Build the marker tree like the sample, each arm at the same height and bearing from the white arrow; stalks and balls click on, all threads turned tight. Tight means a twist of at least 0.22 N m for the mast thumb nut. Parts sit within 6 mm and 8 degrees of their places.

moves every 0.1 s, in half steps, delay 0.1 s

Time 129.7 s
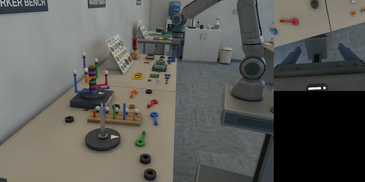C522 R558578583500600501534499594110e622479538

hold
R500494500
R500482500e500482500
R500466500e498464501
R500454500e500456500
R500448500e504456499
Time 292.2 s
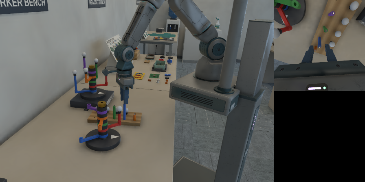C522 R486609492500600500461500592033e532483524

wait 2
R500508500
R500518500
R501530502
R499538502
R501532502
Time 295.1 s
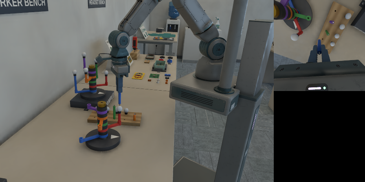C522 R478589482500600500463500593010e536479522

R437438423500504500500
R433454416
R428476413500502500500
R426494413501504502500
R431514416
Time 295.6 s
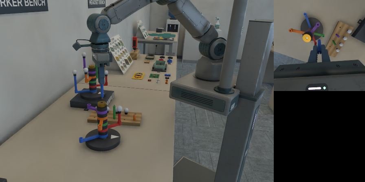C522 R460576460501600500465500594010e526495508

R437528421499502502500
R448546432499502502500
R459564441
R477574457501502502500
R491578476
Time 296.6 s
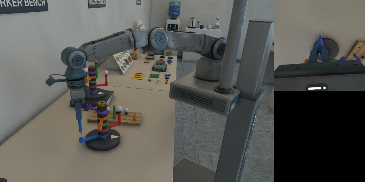C522 R445604439500600500469500595010e517536489

hold
hold
hold
hold
R501504502
R499510502
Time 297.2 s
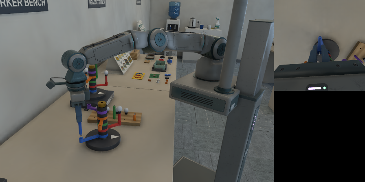C522 R445605439500600500469500595010e517537489

R499516504
R499520504
R501516502
R500512500
hold
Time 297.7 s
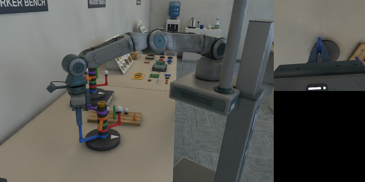C522 R445610440500600500469500595010e517539489

hold
hold
hold
R500510500
R500518500
R500522500
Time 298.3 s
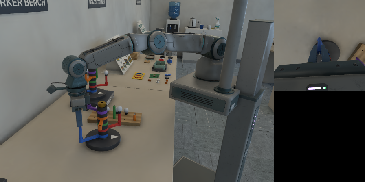C522 R445611440500600500469500595010e517539489

R500526500
hold
R500526500
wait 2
R500516500
R500508500
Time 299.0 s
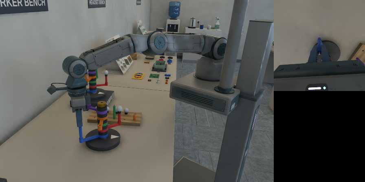C522 R445611440500600500469500595010e517540489

R500502500
R500496500
R500494500
hold
hold
R500498500
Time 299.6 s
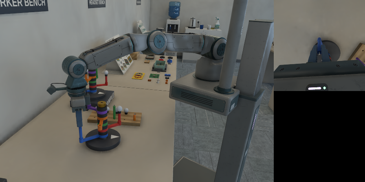C522 R445611440500600500469500595010e517539489

hold
hold
hold
R500500500
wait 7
R500500500500500500519
hold
hold
hold
hold
hold
R500480500
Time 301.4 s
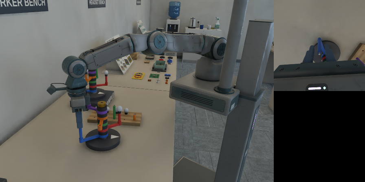C522 R445611440500600500469500595029e517539489

R501458504
R504436513
R507426531500502500503
R514428561
R522442589500504500500
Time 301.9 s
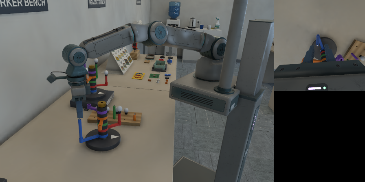C522 R446599443500600500469500595032e517527493

R526466609500506500500
R530490621500506500504
R532514622499506498500
R532530622501506498500
R530546616502504499500
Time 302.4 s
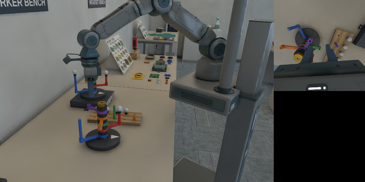C522 R454593475499600499474500597036e523496517

R529558610500504500504
R526568603499504498500
R524576595499504498500
R518580576502504499500
R515572556
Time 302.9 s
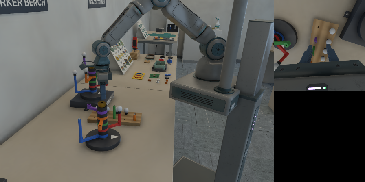C522 R460609501500600499477501597040e522494528

R508552533
R505534515
R501516504
hold
hold
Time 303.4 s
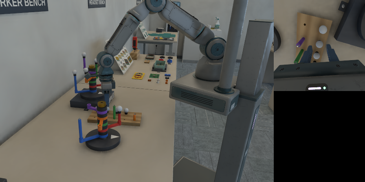C522 R462622509500600500478500598040e518499531

hold
hold
R500508500
R501518502
R501530502
R501538502
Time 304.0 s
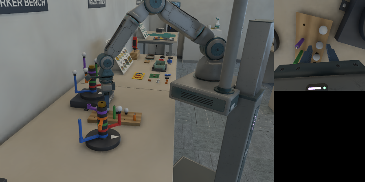C522 R462624509500600500478500598040e517500531

R501534502
R500522500
R500510500
hold
R501500502
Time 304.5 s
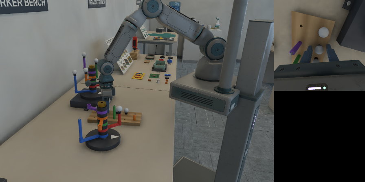C522 R462631509500600500478500598040e514505530

R502500501500500500460
hold
hold
hold
hold
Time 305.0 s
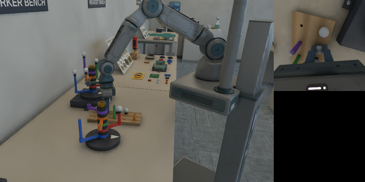C522 R462631509500600500478500598022e514505530

hold
hold
R500496500
R500490500
R500480500
R499472498
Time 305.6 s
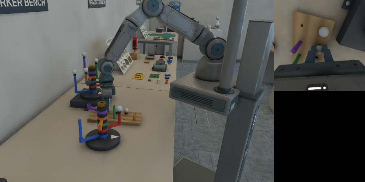C522 R462629509500600500478500598021e515503530

R498462492
R497450484500498500500
R492436467500496500500
R486424448500492500500
R483418428500490500500
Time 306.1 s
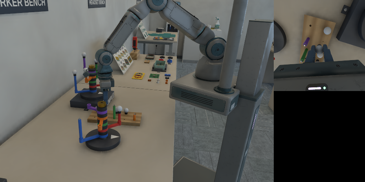C522 R460613502500600500475499597021e520496528

R478418413500488500500
R475426403500486500500
R475434397500484500500
R474446391500482500500
R473458387498482501500
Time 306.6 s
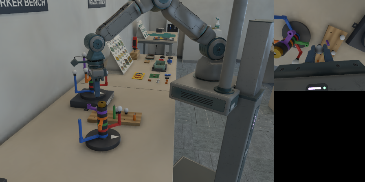C522 R454594476500600501462499593021e522497516

R471474383498482501500
R471486383500482500500
R473504389500484500500
R475518401500486500500
R481524430499490502500
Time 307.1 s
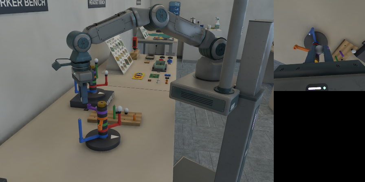C522 R447592446501600501448500586021e518521496

R487522458499494502500
R494514481
R496512495
hold
R500500500
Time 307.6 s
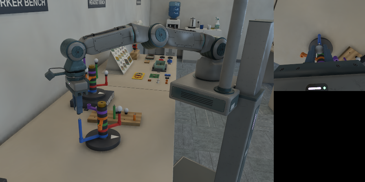C522 R445596440500600500446500584021e518532490

hold
hold
R501504502
R501512502
R502520501
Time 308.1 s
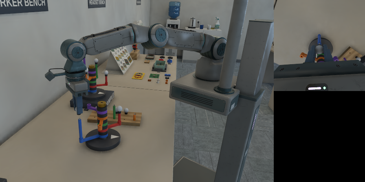C522 R445597440500600500446500584021e518532490

R502524499
R500518500
R500514500
hold
hold
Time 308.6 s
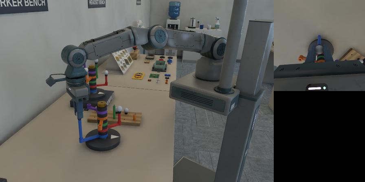C522 R445602440500600500446500584021e517534490

hold
R501506502
R501514502
R500514500
R500516500
hold
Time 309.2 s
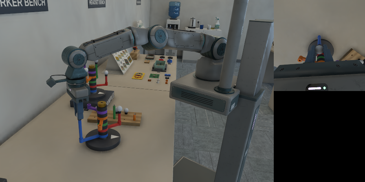C522 R445602440499600500446500584021e517534490

hold
R500510500
R500504500
R500500500
R500496500
hold
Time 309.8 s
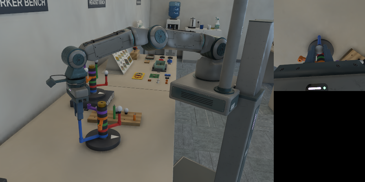C522 R445602440500600500446500584021e517534490

hold
R500496500500498500519
hold
hold
R502500501
hold
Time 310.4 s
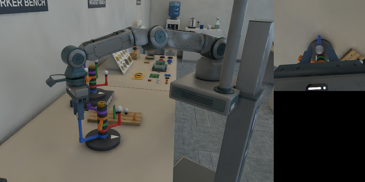C522 R445602440500600500445500584040e517534490

hold
hold
R501484502
R506466507
R521448521
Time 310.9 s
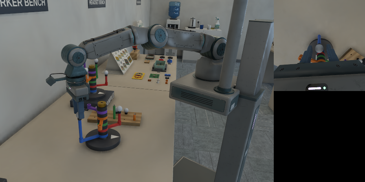C522 R446598440500600500445500584040e517530491

R536440537500498500497
R554448557
R568466567499496498497e532376572
R581486576499494498500e537388575
R588504586499494498500
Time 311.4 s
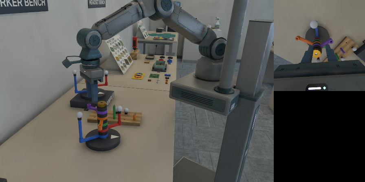C522 R461588455499600500442500582036e525497508

R593522589499494498500
R593538589501494498497
R590554586502494499500
R585566581502494499500
R577574575501494498500
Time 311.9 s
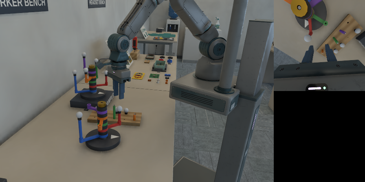C522 R485599478499600500438499578033e534481521

R570582567
R556584554500496500500
R539580539
R523564520
R509544508
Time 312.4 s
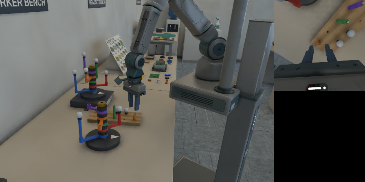C522 R497619491499600500435500576033e532484521

R502524501
hold
hold
hold
hold
R498508501
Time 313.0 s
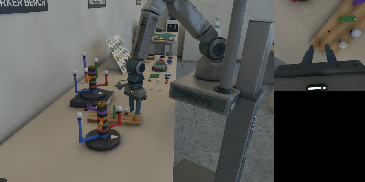C522 R498624491499600500435500576033e529487519

R498516501
R500528500
R501538498
R499534498
R500522500
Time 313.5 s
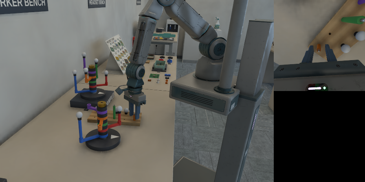C522 R498630491500600500435500576033e526491516

R500510500500500500500
hold
hold
R500498500500500500467
hold
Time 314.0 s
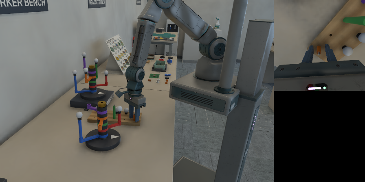C522 R498632491500600500435500576018e525493515

hold
hold
hold
hold
R500496500
R500490500
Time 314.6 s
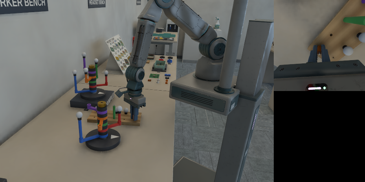C522 R498632491500600500435500576010e525493515

R502482499
R502476499
R502466493
R503460482
R506458457
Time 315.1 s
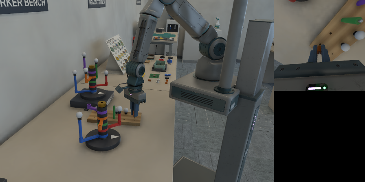C522 R498624489500600500436500576010e529488517

R506458429
R502458408
R495458393
R484458390
R470458392
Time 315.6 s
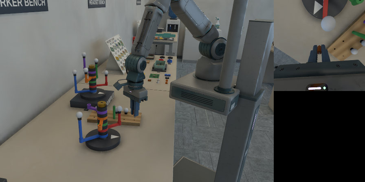C522 R497613464500600500435500576010e534487507

R453458397500502500500
R438458404
R426458413
R419460424
R417466437
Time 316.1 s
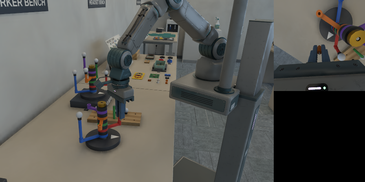C522 R480601439500600501436500577010e529498497

R423474450
R442486465
R461498480
R481504493
R493506498
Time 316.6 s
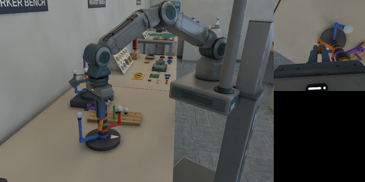C522 R467598431500600500437500577010e525512491

hold
hold
hold
R502504499
R502510499
R500516500
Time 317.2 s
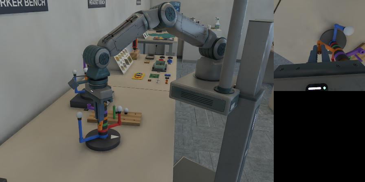C522 R467600431500600500437500577010e525512490

R500518500
R500514500
R500510500
R500506500
hold
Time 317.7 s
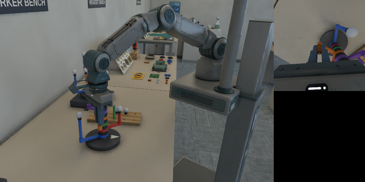C522 R466603430500600500437500577010e524514490

hold
R501510502
R501520502
R501524502
R500530500
hold
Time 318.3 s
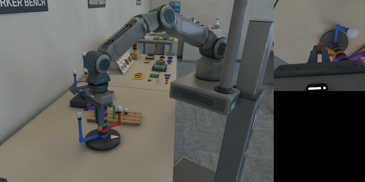C522 R466604430499600500437500577010e524515489

hold
R501518502
R501510502
R501502502
R500496500
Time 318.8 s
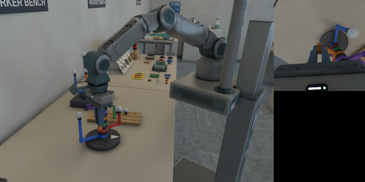C522 R466604430500600500436500577010e524515490

R500494500
hold
hold
R500498500
hold
hold
hold
R500500500
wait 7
R500500500500500500519
hold
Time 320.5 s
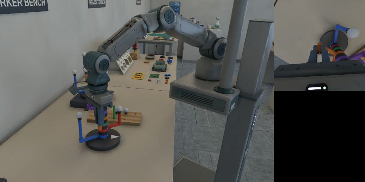C522 R466604430500600500437500577011e524515490

hold
hold
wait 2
R501480502
R501458504
R498436515
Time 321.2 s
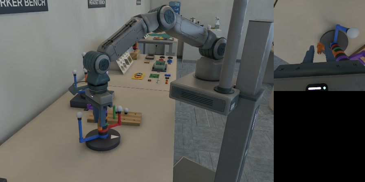C522 R466601430500600500436500577029e525512490

R495428533500500500503
R487432562
R481448591
R475470612
R473492621499498498504
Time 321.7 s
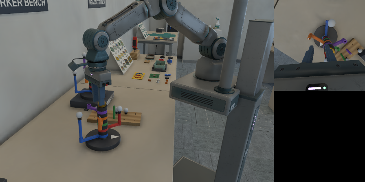C522 R464586443499600500436500577032e526500500

R474510624
R474524624
R475536620
R476546616500498500503
R477560613
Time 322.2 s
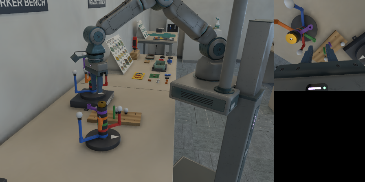C522 R456591480500600500435500576039e523493522

R478568609
R481576597
R483582584
R488580564
R492572542500500500503
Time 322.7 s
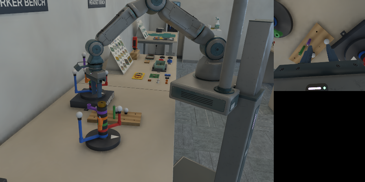C522 R450611506500600500435500576039e515502534

R496554522
R498534507
R500514500501500502500
hold
hold
